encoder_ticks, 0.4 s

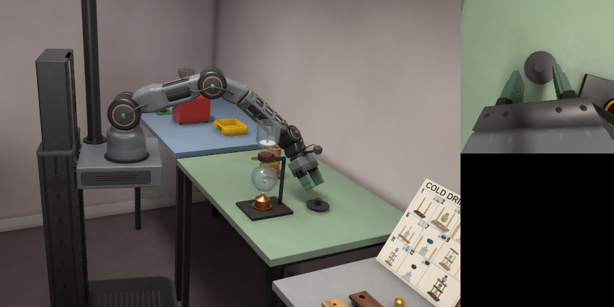R joints 7 63 67 -61 33 -88, 708 -172 863, 41 -53 -74, -78 -62 0, 52. Torso joints 518. Base. Camera 76 -1723 1578, 19 92 -35, 98 -19 5
2132,2765,2811,1358,2418,1050,52,518,0,0,2048

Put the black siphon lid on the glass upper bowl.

2140,2815,2750,1385,2429,1034,52,518,0,0,2048
